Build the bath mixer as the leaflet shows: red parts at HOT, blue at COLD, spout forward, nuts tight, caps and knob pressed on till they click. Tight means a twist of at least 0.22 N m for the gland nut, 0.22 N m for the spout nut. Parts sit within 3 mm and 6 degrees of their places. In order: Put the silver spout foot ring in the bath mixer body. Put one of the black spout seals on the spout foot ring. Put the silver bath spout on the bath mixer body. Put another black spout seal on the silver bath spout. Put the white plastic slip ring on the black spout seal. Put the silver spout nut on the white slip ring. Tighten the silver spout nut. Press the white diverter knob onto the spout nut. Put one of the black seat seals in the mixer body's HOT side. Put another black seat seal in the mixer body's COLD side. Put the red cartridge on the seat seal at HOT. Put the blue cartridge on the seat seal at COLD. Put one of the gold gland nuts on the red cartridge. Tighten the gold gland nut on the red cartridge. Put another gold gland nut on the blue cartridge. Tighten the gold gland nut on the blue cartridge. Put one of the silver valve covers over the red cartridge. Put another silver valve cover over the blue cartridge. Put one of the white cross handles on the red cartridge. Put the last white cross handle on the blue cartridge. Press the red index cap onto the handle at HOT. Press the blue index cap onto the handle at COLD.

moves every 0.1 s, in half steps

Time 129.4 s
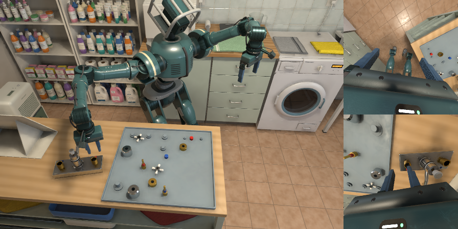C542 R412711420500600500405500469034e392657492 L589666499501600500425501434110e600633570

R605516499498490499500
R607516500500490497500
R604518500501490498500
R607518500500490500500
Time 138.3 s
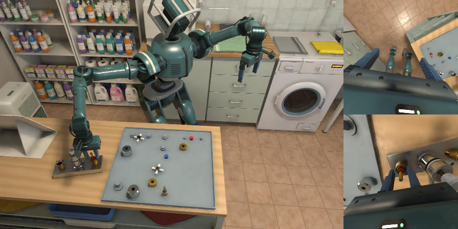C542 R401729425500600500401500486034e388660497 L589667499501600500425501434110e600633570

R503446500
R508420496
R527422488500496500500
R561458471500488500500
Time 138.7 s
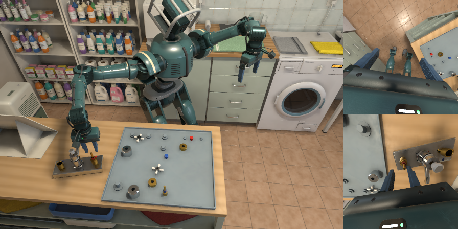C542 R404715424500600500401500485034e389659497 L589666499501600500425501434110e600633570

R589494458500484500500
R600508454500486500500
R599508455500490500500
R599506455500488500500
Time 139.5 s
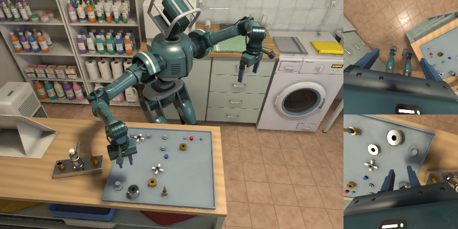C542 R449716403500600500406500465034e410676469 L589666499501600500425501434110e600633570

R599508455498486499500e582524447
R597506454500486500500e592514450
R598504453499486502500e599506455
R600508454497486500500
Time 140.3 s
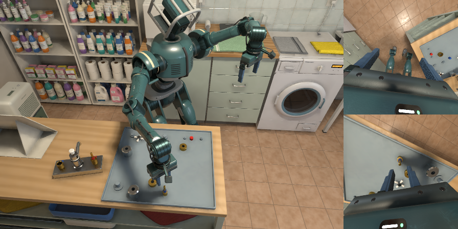C542 R487721387500600500415500448034e454679453 L589667499501600500425501434110e600633570

R515528491
R501520496500500500500
R498508499
R500502500
hold
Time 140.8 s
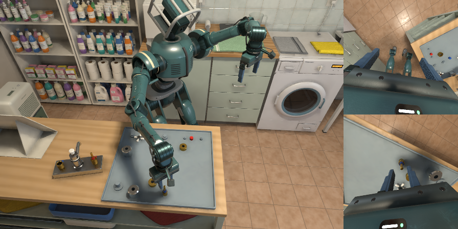C542 R489725386500600500415500447034e456680453 L589667499501600500425501434110e600633570

hold
hold
hold
R496522502
R493544502
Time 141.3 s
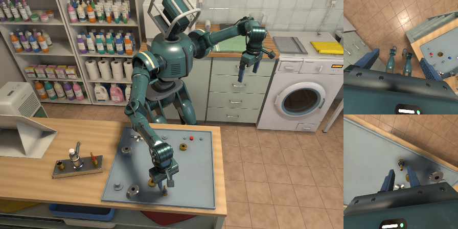C542 R488728386500600500415500447034e456681453 L589667499501600500425501434110e600633570

R493556502
R497554500
R500540500
R502526501
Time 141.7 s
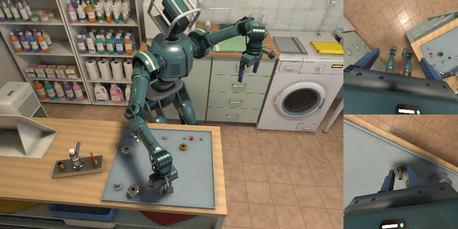C542 R488738386500600500415500447034e455686453 L589667499501600500425501434110e600633570

R500514500
hold
hold
hold
R500498500500500500466
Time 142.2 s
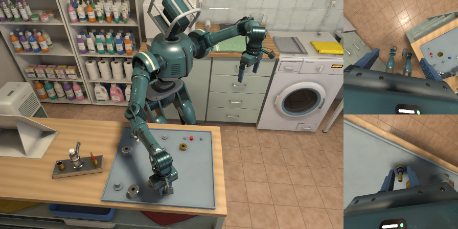C542 R488739386500600500415500447034e455687454 L589667499501600500425501434110e600633570

hold
hold
hold
hold
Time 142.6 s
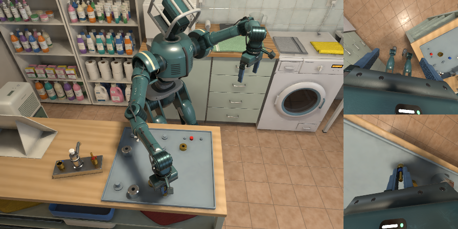C542 R488739386500600500415500447013e455687454 L589667499501600500425501434110e600633570

hold
R499488502
R493464502
R473448509500502500500
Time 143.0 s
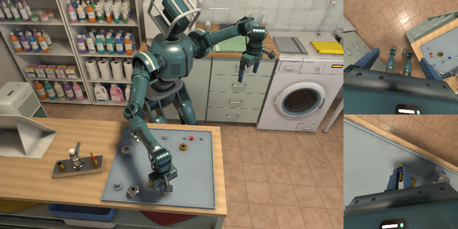C542 R487734386500600500415500448013e454685453 L589667498501600500425501434110e600633570

R438448520500508500500
R412456528501510498500
R401464532501510498500e397486524
R398470532503512500500
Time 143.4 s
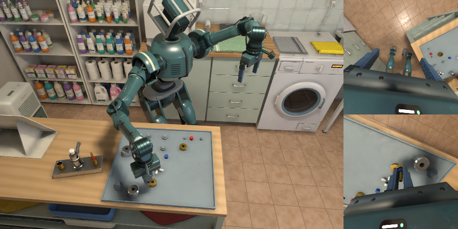C542 R467725392500600499411500454013e434683457 L589667498501600500425501434110e600633570

R398470532502512501500
R398470532500512500500
R397470534500512500500
R397470534503512500500
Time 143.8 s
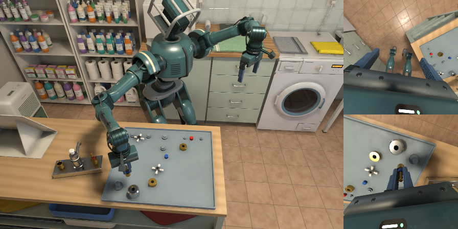C542 R445718399500600499407500463013e416679465 L589666499501600500425501434110e600633570

R398470532503512500500
R400470531500510500500
R398468532500510500500
R398468532500512500500
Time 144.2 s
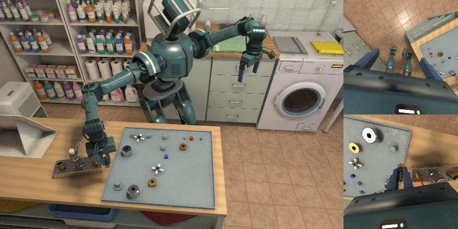C542 R422711406500600500404500470013e402671475 L589667499501600500425501434110e600633570

R400470531500512500500
R400470531500512500500
R398470532502512501500
R398474532502512501500e478482534
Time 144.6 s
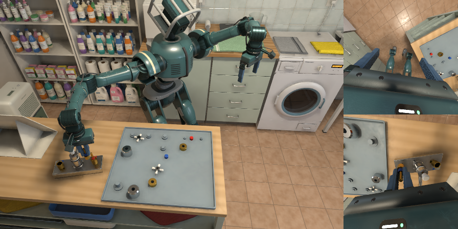C542 R400705413500600500402500479013e395664485 L589667499501600500425501434110e600633570

R400478531500510500500e481490531
R412482525500510500500
R433488521500508500500
R459494513
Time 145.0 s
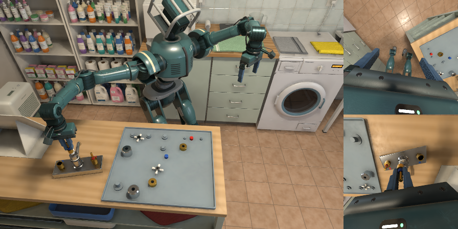C542 R383702418501600500401501486013e392662491 L589667499501600500425501434110e600633570

R482498506500502503500
hold
R501500498500500500500
hold
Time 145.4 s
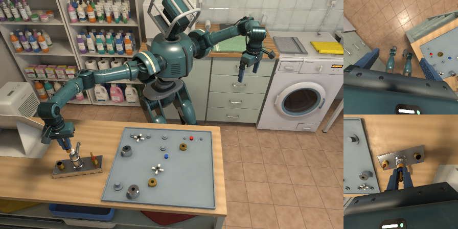C542 R381702418500600500401500486013e391662491 L589667499501600500425501434110e600633570

hold
B498498500
B491491500
B482483500
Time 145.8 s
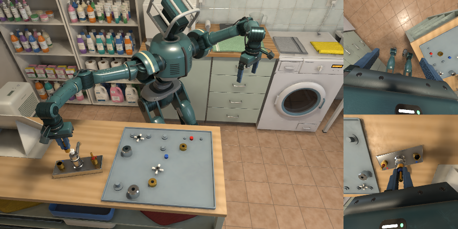C542 R379701418500600500401500486013e389662491 L587667499500600500425500434110e598633571

B475476500
B473474500
B476477500
B483484500
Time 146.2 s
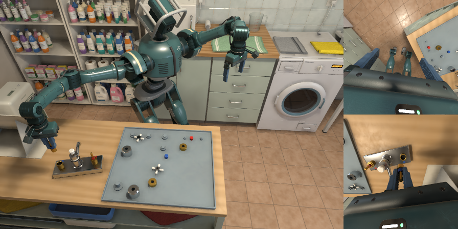C542 R363702420501600500401501486013e374662492 L570666500501600500425501434110e583633572

B492493500
hold
hold
hold
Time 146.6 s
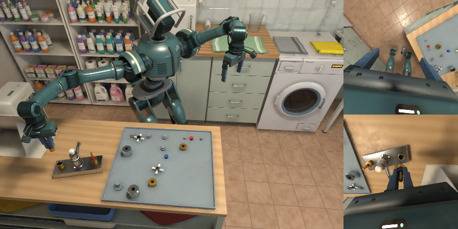C542 R362702420500600500401500486013e372662493 L570667500501600500425501434110e581633572

hold
hold
hold
R501524498
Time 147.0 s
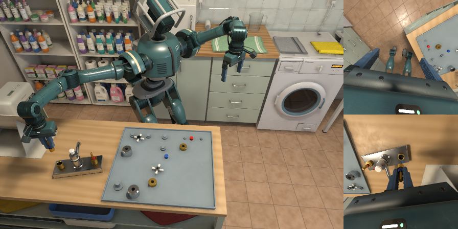C542 R362702420500600500401500486013e372662493 L570667500501600500425501434110e581633572

R501552496
R501572496
R501578498
R499560502
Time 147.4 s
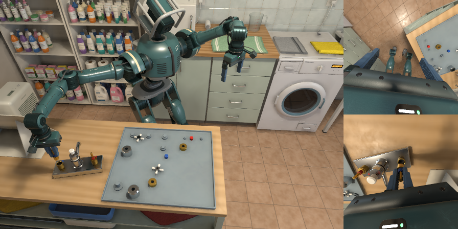C542 R362718419500600500401500486013e371663494 L570667500501600500425501434110e581633572

R499538502
R500520500
R500510500
R500504500
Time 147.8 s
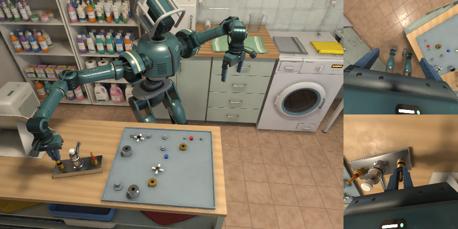C542 R362722419500600500401500486013e371664494 L570667500501600500425501434110e581633572

hold
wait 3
R499512502
R496522502
R496520502
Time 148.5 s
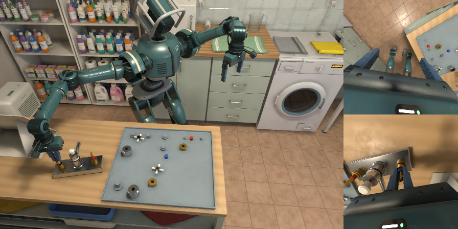C542 R362725419500600500401500486013e371664494 L570667500501600500425501434110e581633572

R499516502
R500516500
R500520500
R500518500
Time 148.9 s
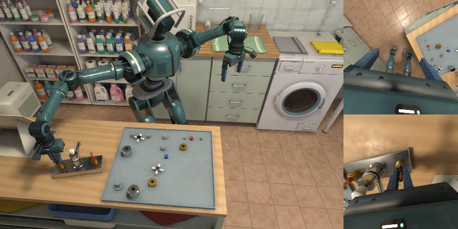C542 R361729419500600500401500486013e371664493 L570667500501600500425501434110e581633572

R500514500
hold
R500502500
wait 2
R500502500500500500540
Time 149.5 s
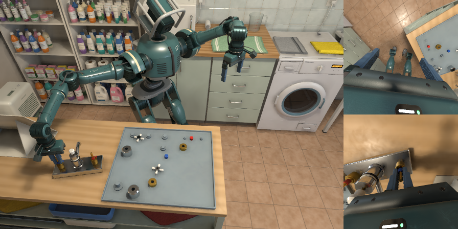C542 R361730419500600500401500486013e371665493 L570667500501600500425501434110e581633572

hold
hold
hold
hold
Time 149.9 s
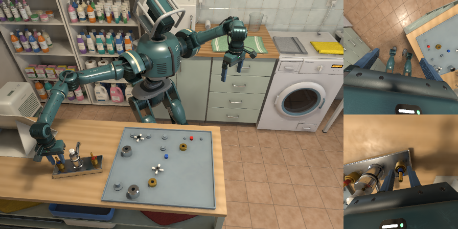C542 R361731419500600500401500486035e371665493 L570667500501600500425501434110e581633572

hold
hold
hold
R501488498
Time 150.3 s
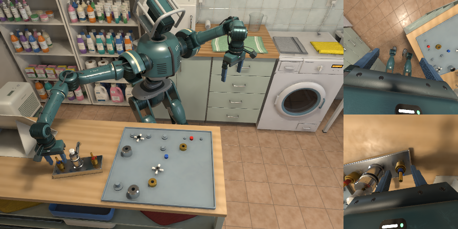C542 R361731419500600500401500486053e371665493 L570667500501600500425501434110e581633572

R501464498
R503436500
R506412499
R525410494502496501500
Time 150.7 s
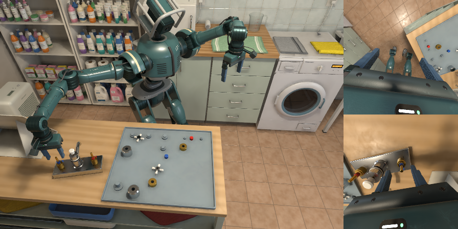C542 R362718419500600500401500486053e371663494 L570666500501600500425501434110e581633572

R554424489502492501500
R581454485500490500500
R598488483500490500500
R606510479500490500500
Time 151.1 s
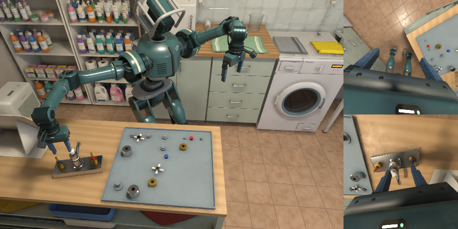C542 R378707416500600500402499480053e373663491 L570666500501600500425501434110e581633572

R609518478501490498500
R606518479501490498500
R604520480500490500500
R604520480500490500500
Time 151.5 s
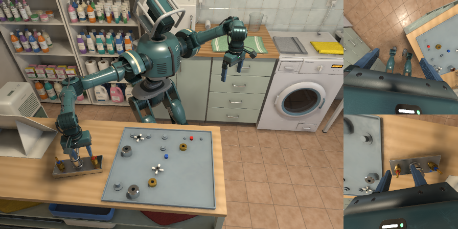C542 R398710412500600500404500473053e378668482 L570667500501600500425501434110e581633572

R604522480500490500500
R604520480500492500500
R604520480498490499500
R606522479498490499500
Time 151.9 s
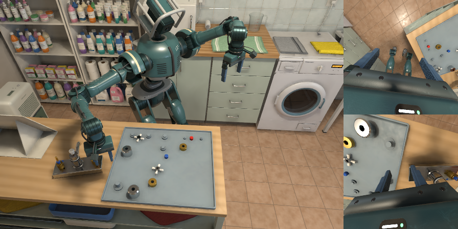C542 R422715408499600500406499467053e389675472 L570666500501600500425501434110e581633572

R603522479500490500500e563528455
R606522479500490500500e570522456
R604520480500490500500
R603522479500492500500
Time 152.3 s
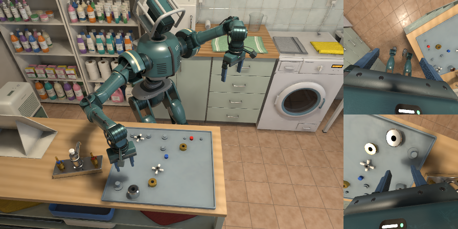C542 R448720403499600500409500458053e404681462 L570666500501600500425501434110e581633572

R603522479498492499500
R599524481498490499500
R590530482500490500500
R567534486500494500500
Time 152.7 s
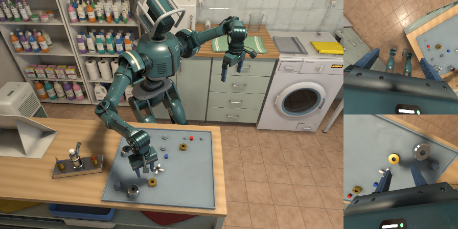C542 R467725400500600500412500453053e423684456 L570667500501600500425501434110e581633572

R536534493
R512526497
R503516500
hold
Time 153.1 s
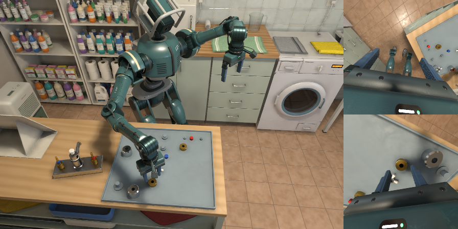C542 R474731398499600500412500452053e427686456 L570666500501600500425501434110e581633572

R500502500
hold
hold
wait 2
R496520502
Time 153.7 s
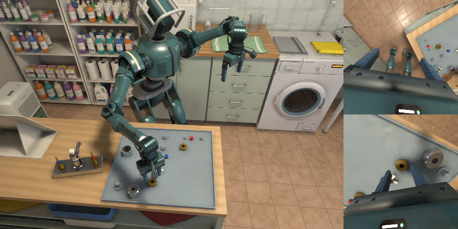C542 R474732398499600500412500452053e427686456 L570667500501600500425501434110e581633572

R493538502498500499500
R495546503
R499544502
R500536500
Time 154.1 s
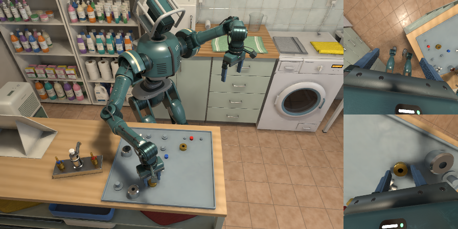C542 R473742399500600500412500452053e425690457 L570667500501600500425501434110e581633572

R500524500
R500510500
hold
hold
R500500500500500500470
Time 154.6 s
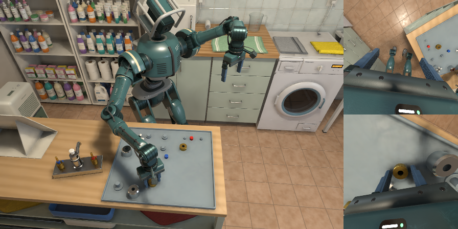C542 R473744399500600499413500452053e426691457 L570667500501600500425501434110e581633572

hold
hold
hold
hold
hold
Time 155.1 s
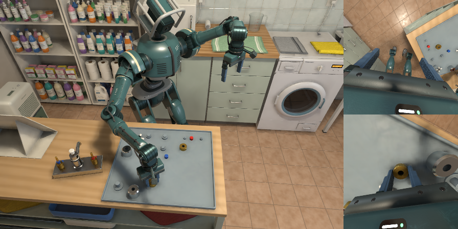C542 R473744399500600499413500452039e426691457 L570667500501600500425501434110e581633572

R499488502e495488496
R496466502
R475448509500498500500
R444444520
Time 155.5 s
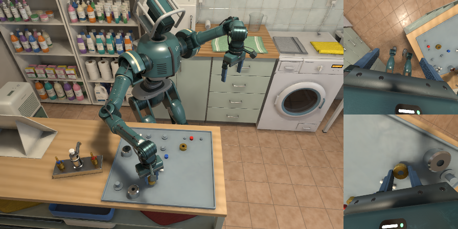C542 R471737400500600499413500451039e422688457 L570667500501600500425501434110e581633572

R419450528501498498500
R407458534503498500500
R405464537502498501500
R405466537502496501500
